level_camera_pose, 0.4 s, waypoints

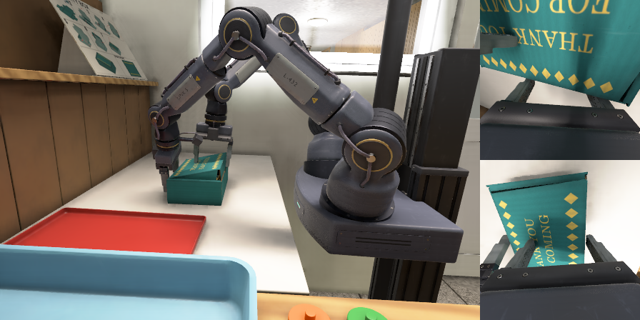R -85 227 865, -8 100 1, 100 8 -4, 93. L -208 276 822, -3 94 35, -6 34 -94, 90. Base. Camera 323, 1 25 97, 100 -3 0
R479557466492600501600508496093 L448569455497594535494534406090 B500500500

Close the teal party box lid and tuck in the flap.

R480559466498600500600502495108
